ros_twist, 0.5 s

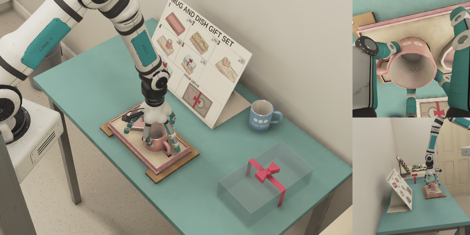R 443 -231 79, -2 -1 -100, 100 2 -2, 69, tips 0 -42 146, 89 -29 145, 25 35 146, -25 34 147, -91 -30 145. Base. Camera -552 -773 1402, 61 29 -74, 44 -90 1

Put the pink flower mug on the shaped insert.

twist: {linear: {x: 0.000, y: 0.000, z: -0.002}, angular: {x: 0.00, y: 0.00, z: 0.00}}
gripper: {position: 0.071}
thumb: {thumb_x: 0.000, thumb_y: -0.033, thumb_z: 0.011}
index: {index_x: 0.000, index_y: 0.000, index_z: 0.000}
middle: {middle_x: 0.019, middle_y: 0.027, middle_z: 0.008}
ring: {ring_x: -0.019, ring_y: 0.029, ring_z: 0.008}
little: {little_x: 0.000, little_y: 0.000, little_z: 0.000}
cmd_vel: {linear: {x: 0.000, y: 0.000}, angular: {z: 0.000}}
